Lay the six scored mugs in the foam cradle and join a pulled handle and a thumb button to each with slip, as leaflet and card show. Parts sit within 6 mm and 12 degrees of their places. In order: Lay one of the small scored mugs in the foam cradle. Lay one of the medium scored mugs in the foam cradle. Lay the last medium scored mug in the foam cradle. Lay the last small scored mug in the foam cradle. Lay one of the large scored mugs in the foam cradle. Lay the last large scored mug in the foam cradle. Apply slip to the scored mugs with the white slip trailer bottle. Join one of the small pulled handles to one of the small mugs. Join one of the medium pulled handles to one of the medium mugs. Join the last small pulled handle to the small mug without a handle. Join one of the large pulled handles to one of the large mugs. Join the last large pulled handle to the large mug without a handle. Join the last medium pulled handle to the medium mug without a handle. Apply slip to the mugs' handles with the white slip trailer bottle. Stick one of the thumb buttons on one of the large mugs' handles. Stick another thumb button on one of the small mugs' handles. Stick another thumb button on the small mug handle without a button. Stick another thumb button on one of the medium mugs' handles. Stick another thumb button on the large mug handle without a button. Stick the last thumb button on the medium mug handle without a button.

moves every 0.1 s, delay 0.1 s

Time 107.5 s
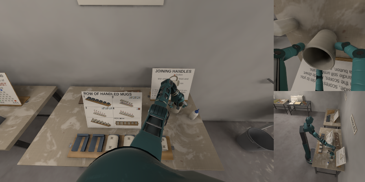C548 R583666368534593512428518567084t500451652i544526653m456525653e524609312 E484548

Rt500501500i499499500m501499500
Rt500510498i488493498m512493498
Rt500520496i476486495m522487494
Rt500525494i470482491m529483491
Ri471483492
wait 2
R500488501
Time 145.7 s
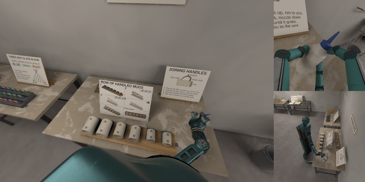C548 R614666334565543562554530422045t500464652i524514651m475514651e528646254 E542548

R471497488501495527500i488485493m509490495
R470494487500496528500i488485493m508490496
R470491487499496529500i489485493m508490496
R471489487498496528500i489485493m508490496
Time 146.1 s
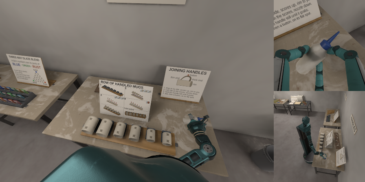C548 R600665329537564567542552426045t500464652i524514651m475514651e526647251 E542548

R471488487497496528500i489485493m508490496
R470488486496497528500i489485493m507490496
R470488486496497528500i489484493m507489496
R469489485496496528500i489484493m507489496
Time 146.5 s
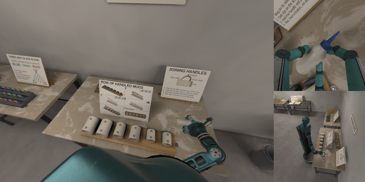C548 R586661322503576565522563425045t500464652i524514651m475514651e528647250 E542548

R468489485495496528500i490484493m507489496
R468489486495496528500i490484494m506489497
R468488486495496528500i490484494m506489497
R468487486495497528500i490484494m506489497
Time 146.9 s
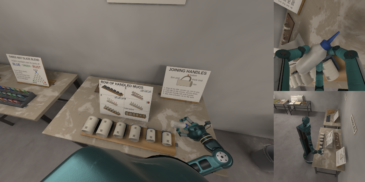C548 R571657315468575558499561421045t500464652i524514651m475514651e530646250 E542548

R470486486496497526500i490484494m506489496
R472487486496497524500i490484494m506489496
R476489488496497521500i490484494m506489496
R480491490496498519500i490484494m505489497
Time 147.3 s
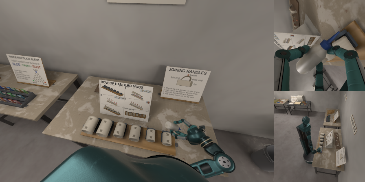C548 R557651309439560551481552417045t500464652i524514651m475514651e528647249 E542548

R483494491496498516500t500519494i490484494m505488497
R487497492497498514500i490484494m505488497
R490502494497499511500i490484494m505488497
R493507496496500507500i490485494m505488497
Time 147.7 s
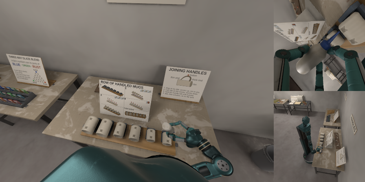C548 R548647305424545546471541413045t500464652i524514651m475514651e526647247 E542548

R496507498497500504500i490485494m505488497
Ri490485494m505488497
Ri490485494m504487497
Ri490485494m504487496
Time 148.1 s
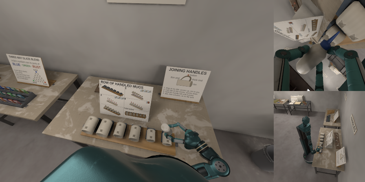C548 R546650304420541545469535412045t500464652i524514651m475514651e524648247 E542548

Ri490485494m504487496
R497501497i490485494m504487497
R491503491i490485494m504487497
R487505486i490485494m504487497
R485507485i490485494m504487497
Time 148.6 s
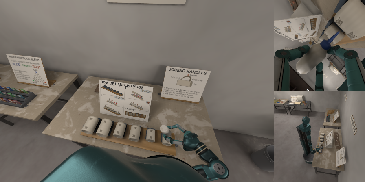C548 R544651301421541545469535412045t500464652i524514651m475514651e522648246 E542548

R487507487i490485494m504487497
R492507491i490485494m504487497
R497506496i490485494m504487497
R500505499i490485494m504487497
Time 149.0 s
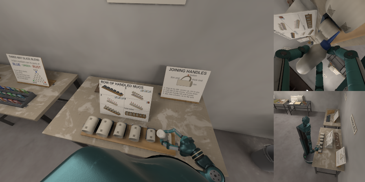C548 R539654296421541545468535412045t500464652i524514651m475514651e516649244 E542548

R502505499i490485494m504487497
R503504499499500500500i490485494m504487497
Ri490485494m504487497
Ri490485494m504487497
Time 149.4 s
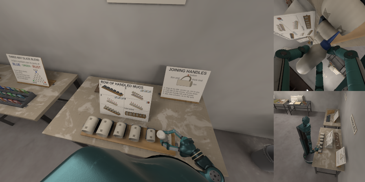C548 R540656296421541545469535412045t500464652i524514651m475514651e516649244 E542548

R499499500i490485494m504487497
R498496500i489485494m504487497
R498494505i489485494m504487497
R500494513i489485494m503487497
R503496519i489485494m503487497
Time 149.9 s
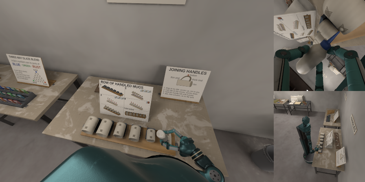C548 R539655297421542544469535412045t500464652i524514652m475514651e516649244 E542548

R504498520i489485494m503487497
R504499517i489485494m503487497
R502501511i489485494m503487497
R502503506i489485494m503487497
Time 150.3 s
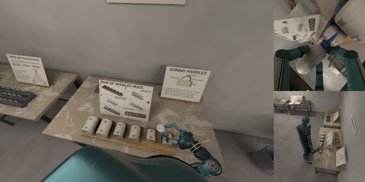C548 R541654305420542544469534411045t500464652i524514652m475514651e519649246 E542548

R502504502t501519493i489485494m503487497
R502504500t501519493i489485493m503487497
R502504499t501519493i489485493m503487497
R502502499i489485494m503487497
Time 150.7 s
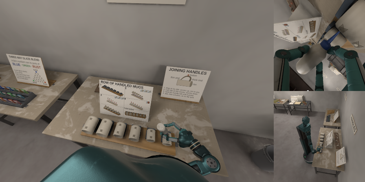C548 R542655307421541544469535412045t500464652i524514652m475514651e520649247 E542548

R501501500t501519494i489485494m503487497
R499498500t501519494i489485494m503487497
R497495500t501519494i489485494m503487497
R494494500502498501500i489485494m503487497
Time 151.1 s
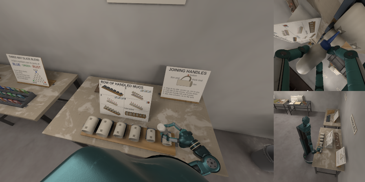C548 R542656306421542544469535412045t500464652i524514652m475514651e520649247 E542548

R488493500504495502500i489485494m503487497
R481495500506491503500i489485494m503487497
R475499500508488503500i489485494m503487497
R471501499510486504500t501519494i489485494m503487497
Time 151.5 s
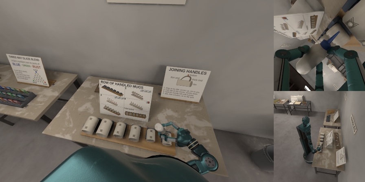C548 R536653306416537540474539411045t500464652i524514652m475514651e519649247 E542548

R471500499510486504500t501519494i489485494m503487497
R474498499509488504500t501519494i489485494m503487497
R478497499508490503500t501519494i489485494m503487497
R482498499506492503500t501519494i489485494m503487497
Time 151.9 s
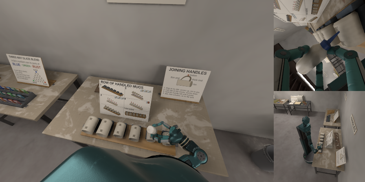C548 R524653306408528527490550414045t500464652i524514652m475514651e516649247 E542548

R486500499504493502500t501519494i489485494m503487497
R491501499503496501500t501519494i489485494m503487497
Rt501519494i489485494m503487497
Rt501519494i489485494m503487497
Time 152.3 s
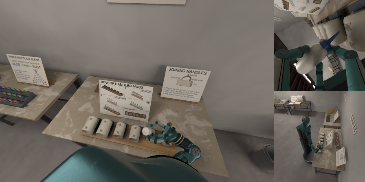C548 R517653305405523519497556417045t500464652i524514652m475514651e514649247 E542548

Rt501519494i489485494m503487497
Rt501519494i489485494m503487497
R500500495500499500500t501519494i489485494m503487497
R498500486t501519494i489485494m503487497
R497501480t501519494i489485494m503487497
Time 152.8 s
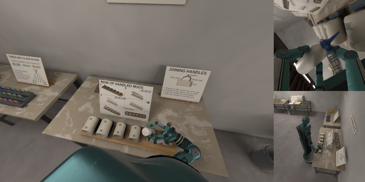C548 R517653304405523519497557418045t500464652i524514652m475514651e514649247 E542548

R497502478t501519494i489485494m503487497
R498503481t501519494i489485494m503487497
R499503487t501519494i489485494m503487497
R499504493t501519494i489485494m503487497
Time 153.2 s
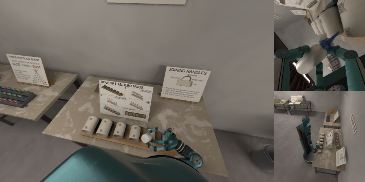C548 R516654296405523519497557418045t500464652i524514652m475514651e510650244 E542548

R501505499t501519494i489485494m503487497
R502505501t501519494i489485494m503487497
R502504502t501519494i489485494m503487497
Rt501519494i489485494m503487497
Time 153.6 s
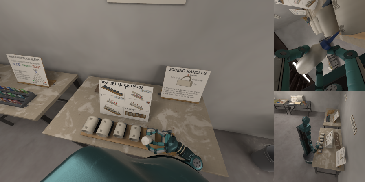C548 R516656294405523519497557418045t500464652i524514652m475514651e510650244 E542548

Rt501519494i489485494m503487497
R499498499t501519494i489485494m503487497
R498496498t501519494i489485494m503487497
R499495503t501519494i489485494m503487497
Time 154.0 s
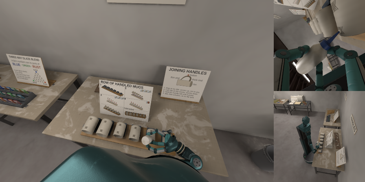C548 R516656294405523519498557418045t500464652i524514652m475514651e510650244 E542548

R501495512t501519494i489485494m503487497
R502496518t501519494i489485494m503487497
R503498520t501519494i489485494m503487497
R503500517t501519494i489485494m503487497
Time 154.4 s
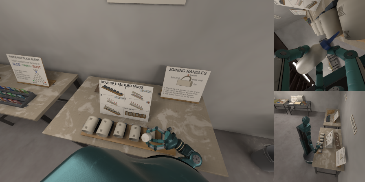C548 R517654298405523518498557418045t500464652i524514652m475514651e512649245 E542548

R502502511t501519494i489485494m503487497
R501504506t501519494i489485494m503487497
R502505503t501519494i489485494m503487497
R502504502t501519494i489485494m503487497
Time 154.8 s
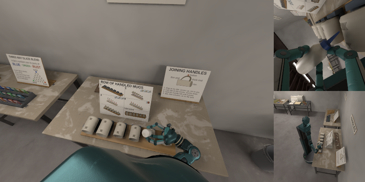C548 R517655304405523518498557418045t500464652i524514652m475514651e515649247 E542548

R502503502t501519494i489485494m503487497
R501502501t501519494i489485494m503487497
Rt501519494i489485494m503487497
R499499499t501519494i489485494m503487497
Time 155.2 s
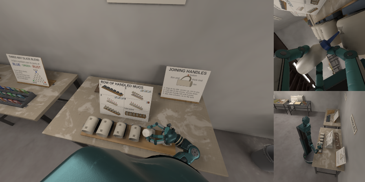C548 R518657305405523519498557418045t500464652i524514652m475515651e515649247 E542548

R498496498t501519494i489485494m503487497
R495493500499498500500i489485493m503487497
R491491503497495499500i489485493m503487497
R484491505496491497500t501519494i489485494m503487497
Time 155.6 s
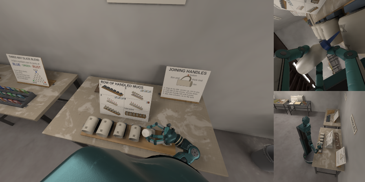C548 R517655304404524518499556417045t500464652i524514652m475514651e515649247 E542548

R478494507496487495500t501519494i489485494m503487497
R474496509495484494500t501519494i489485494m503487497
R471496510494483493500t501519494i489485494m503487497
R471495509494483494500t501519494i489485494m503487497
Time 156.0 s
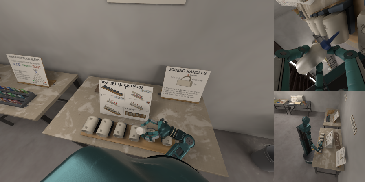C548 R508653307405531498518550415045t500464652i524514652m475514651e516649251 E542548

R474494508495485494500t501519494i489485494m503487497
R477493507495487495500i489485493m503487497
R479493505496489496500i489485493m503487497
R482495504497492496500t501519494i489485494m503487497
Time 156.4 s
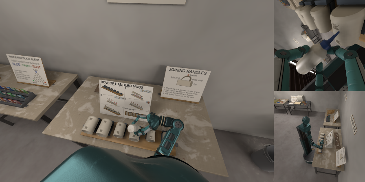C548 R496651310412538472543540419045t500464652i524514652m475514651e518648258 E542548

R486498503498494497500t501519494i489485494m503487497
R491499502499496499500t501519494i489485494m503487497
Rt501519494i489485494m503487497
R500500500500500500500t501519494i489485494m503487497
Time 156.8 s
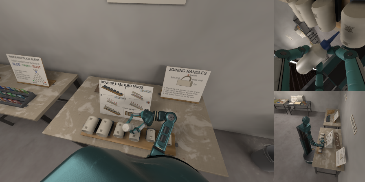C548 R490649311417541462553535423045t500464652i524514652m475514651e517647262 E542548

Rt501519494i489485494m503487497
Rt501519494i489485494m503487497
R500499494i489485493m503487497
R499499482i489485493m503487497
